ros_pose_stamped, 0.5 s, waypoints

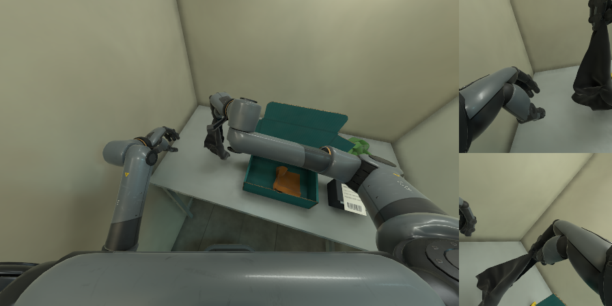R 576 50 298, 38 17 -91, 83 38 41, 0, tips 11 46 122, 23 47 124, 6 55 128, -12 43 118. L 527 228 189, 26 -37 -89, -96 -11 -24, 36, tips 16 -21 124, 26 -73 125, 6 -73 124, -15 -73 121. Base. Head 0 54. Camera 123 0 684, 58 0 -81, 0 -100 0
right_pose: {position: {x: 0.5763, y: 0.0503, z: 0.2976}, orientation: {x: 0.528, y: 0.822, z: 0.178, w: 0.115}}
right_gripper: {position: 0.0000}
right_thumb: {thumb_x: 0.0114, thumb_y: 0.0463, thumb_z: 0.1225}
right_index: {index_x: 0.0235, index_y: 0.0470, index_z: 0.1237}
right_middle: {middle_x: 0.0056, middle_y: 0.0553, middle_z: 0.1279}
right_ring: {ring_x: -0.0122, ring_y: 0.0426, ring_z: 0.1185}
left_pose: {position: {x: 0.5269, y: 0.2276, z: 0.1892}, orientation: {x: 0.708, y: -0.666, z: 0.231, w: 0.047}}
left_gripper: {position: 0.0357}
left_thumb: {thumb_x: 0.0164, thumb_y: -0.0208, thumb_z: 0.1238}
left_index: {index_x: 0.0259, index_y: -0.0731, index_z: 0.1247}
left_middle: {middle_x: 0.0056, middle_y: -0.0730, middle_z: 0.1244}
left_ring: {ring_x: -0.0149, ring_y: -0.0730, ring_z: 0.1212}
base: {forward: 0.0000, left: 0.0000, turn_left: 0.000}
head: {pan: 0.001, tilt: 0.949}

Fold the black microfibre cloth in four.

right_pose: {position: {x: 0.5768, y: 0.0487, z: 0.2845}, orientation: {x: 0.464, y: 0.860, z: 0.188, w: 0.100}}
right_thumb: {thumb_x: 0.0220, thumb_y: 0.0790, thumb_z: 0.1043}
right_index: {index_x: 0.0219, index_y: 0.0290, index_z: 0.1144}
right_middle: {middle_x: 0.0056, middle_y: 0.0368, middle_z: 0.1190}
right_ring: {ring_x: -0.0126, ring_y: 0.0424, ring_z: 0.1184}
left_pose: {position: {x: 0.5247, y: 0.2179, z: 0.1785}, orientation: {x: 0.728, y: -0.616, z: 0.278, w: 0.117}}
left_thumb: {thumb_x: 0.0167, thumb_y: -0.0206, thumb_z: 0.1233}
left_index: {index_x: 0.0259, index_y: -0.0732, index_z: 0.1247}
left_middle: {middle_x: 0.0056, middle_y: -0.0731, middle_z: 0.1244}
left_ring: {ring_x: -0.0151, ring_y: -0.0730, ring_z: 0.1212}
